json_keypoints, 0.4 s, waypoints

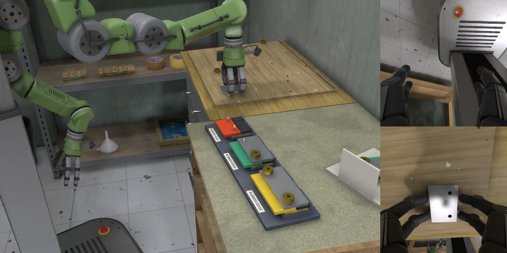R 591 -167 885, 0 0 -100, -43 -90 0, 54, tips 19 -35 135, 18 35 134, -18 35 134, -18 -35 134. L 59 189 552, -42 0 -91, 0 -100 0, 126, tips 18 74 147, 18 -74 147, -18 -74 147, -18 74 147. Base. Camera -165 -1153 1465, 44 74 -50, 85 -53 -5
{"right": {"points": [590.7, -166.9, 1004.8, 606.9, -133.8, 884.8, 575.2, -200.2, 884.8], "thumb": [18.5, -34.6, 134.8], "index": [18.4, 35.0, 134.3], "middle": [-18.4, 34.8, 134.4], "ring": [-18.4, -34.8, 134.3]}, "left": {"points": [109.7, 189.2, 660.7, 59.1, 116.2, 551.9, 59.1, 262.3, 552.0], "thumb": [18.4, 74.0, 146.6], "index": [18.4, -74.1, 146.5], "middle": [-18.4, -74.1, 146.5], "ring": [-18.4, 74.1, 146.5]}, "base": [0.0, 0.0, 0.000]}

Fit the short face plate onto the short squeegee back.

{"right": {"points": [591.3, -167.0, 1000.1, 607.5, -134.4, 880.2, 576.5, -199.7, 880.0], "thumb": [18.6, -31.7, 132.8], "index": [18.4, 32.1, 132.3], "middle": [-18.4, 32.0, 132.4], "ring": [-18.4, -32.0, 132.4]}, "left": {"points": [109.7, 189.0, 660.8, 59.2, 116.0, 551.9, 59.2, 262.1, 552.0]}, "base": [0.1, 0.0, 0.000]}
